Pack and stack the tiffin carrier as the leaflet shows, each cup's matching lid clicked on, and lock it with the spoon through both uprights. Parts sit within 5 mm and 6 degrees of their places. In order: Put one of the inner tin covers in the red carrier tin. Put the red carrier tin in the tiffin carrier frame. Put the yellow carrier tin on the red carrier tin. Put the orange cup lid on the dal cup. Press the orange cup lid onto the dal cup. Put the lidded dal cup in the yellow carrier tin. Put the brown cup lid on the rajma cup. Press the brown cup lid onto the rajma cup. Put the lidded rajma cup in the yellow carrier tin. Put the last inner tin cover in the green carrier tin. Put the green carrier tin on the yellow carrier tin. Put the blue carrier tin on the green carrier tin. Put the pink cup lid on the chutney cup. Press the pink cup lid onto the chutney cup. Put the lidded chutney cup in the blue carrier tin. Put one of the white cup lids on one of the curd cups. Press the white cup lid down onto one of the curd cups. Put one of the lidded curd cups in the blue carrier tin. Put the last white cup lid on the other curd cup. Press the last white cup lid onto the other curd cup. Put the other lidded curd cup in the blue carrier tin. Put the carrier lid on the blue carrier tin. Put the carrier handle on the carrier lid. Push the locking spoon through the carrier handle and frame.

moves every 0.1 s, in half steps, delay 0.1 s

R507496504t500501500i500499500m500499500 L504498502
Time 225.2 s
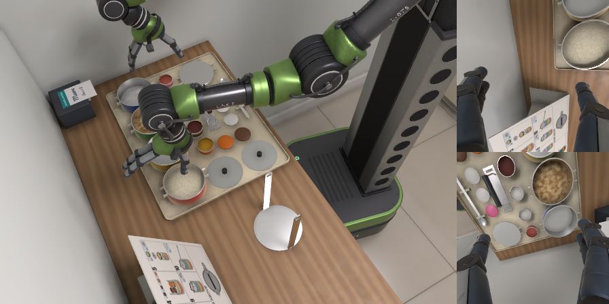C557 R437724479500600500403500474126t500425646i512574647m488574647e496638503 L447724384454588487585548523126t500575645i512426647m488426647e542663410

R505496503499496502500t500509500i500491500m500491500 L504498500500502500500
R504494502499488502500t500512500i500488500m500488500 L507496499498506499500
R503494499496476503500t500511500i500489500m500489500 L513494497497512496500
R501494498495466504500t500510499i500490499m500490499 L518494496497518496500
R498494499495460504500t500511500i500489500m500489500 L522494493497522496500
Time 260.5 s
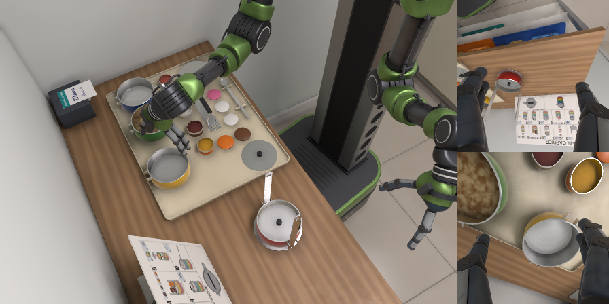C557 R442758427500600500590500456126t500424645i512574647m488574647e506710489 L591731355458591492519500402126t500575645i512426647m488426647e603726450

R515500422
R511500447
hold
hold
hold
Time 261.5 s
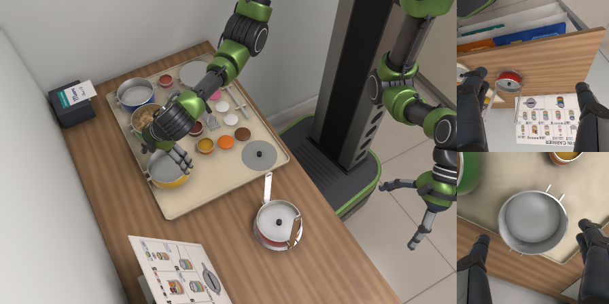C557 R444762414500600500590500457126t500424645i512574647m488574647e504704481 L591731355458591492519500402126t500575645i512426647m488426647e603726450

R500532504
R501514503
hold
Rt500505500i500496500m500496500
Ri500495500m500495500
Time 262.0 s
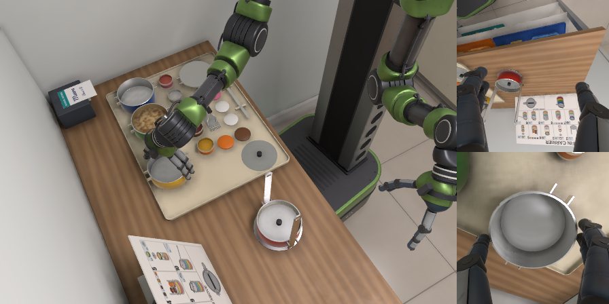C557 R444768414500600500590500457126t500425645i512574647m488574647e504704480 L591731355458591492519500402126t500575645i512426647m488426647e603726450

Rt500505500i500495500
Rt500505500i500495500m500496500
Rt500502500i500495500m500496500
Rt500503501i500498501m500498501
Rt500509503i500494502m500495502
Rt500515504i500491503m500491503
Rt500515504i500489503m500489503
R501496503t500514503i500488503m500488503
R501490503
R501480503
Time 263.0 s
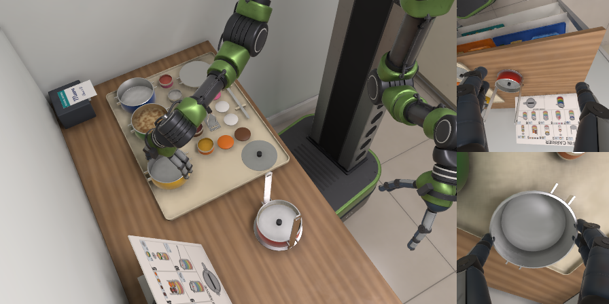C557 R444768414500600500590500457118t500432646i512568647m488568647e504704480 L591731355458591492519500402126t500575645i512426647m488426647e603726450

R501470503
R501460503
R499454502
R501466503
hold
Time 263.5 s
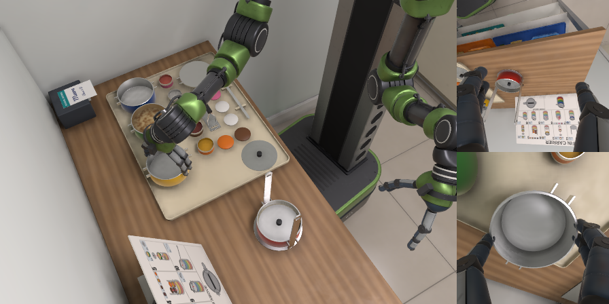C557 R444762414500600500590500457118t500432646i512568647m488568647e504704481 L591731355458591492519500402126t500575645i512426647m488426647e603726450

R501494503
hold
hold
hold
R518476496500490500500
R537454485499478502500
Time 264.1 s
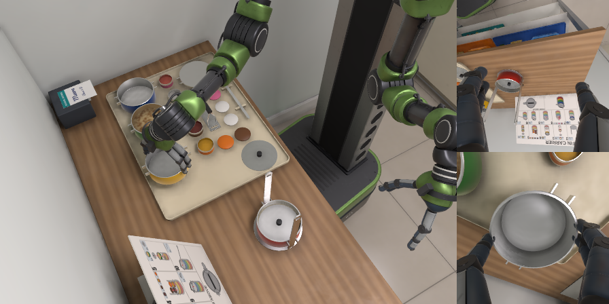C557 R444760414500600500590500457118t500432646i512568647m488568647e504704481 L591731355458591492519500402126t500575645i512426647m488426647e603726450

R557432473499466502500
R567420469500460500500
R573416468500456500500
R573416468500454500500
R572416465500454500500
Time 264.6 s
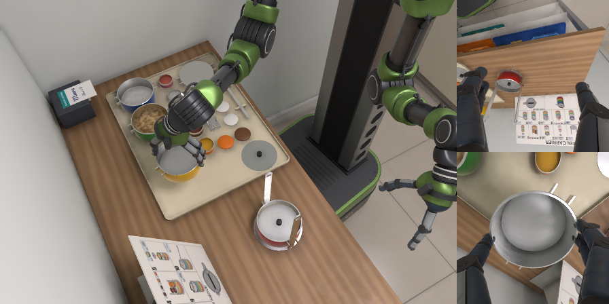C557 R457745408500600500599500483118t500433646i512568647m488568647e510707481 L592731355458591492519500402126t500575645i512426647m488426647e603726450

R572418465501454498500
R574420466501456498500
R574422466500456500500
R576424465498456499500
R576426462500454500500
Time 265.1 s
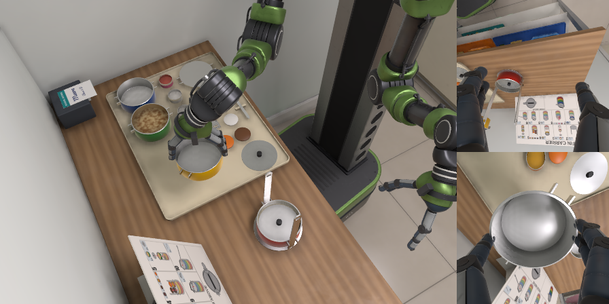C557 R472728399500600500598500518118t500433646i512568647m488568647e516706478 L591731355458591492519500402126t500575645i512426647m488426647e603726450

R578430462500454500500
R580434458500454500500
R583440457501456498500
R584444455499456497500
R585454454498456499500
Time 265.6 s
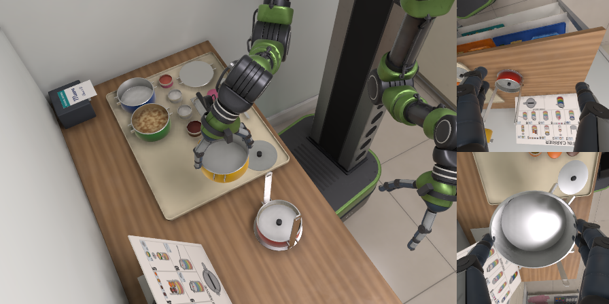C557 R492712388500600501585500553118t500433646i512568647m488568647e522701470 L591731355458591492519500402126t500575645i512426647m488426647e603726450

R588464451498456499500
R591476450500454500500
R592486448500454500500
R592502448500454500500
R590514447498456499500
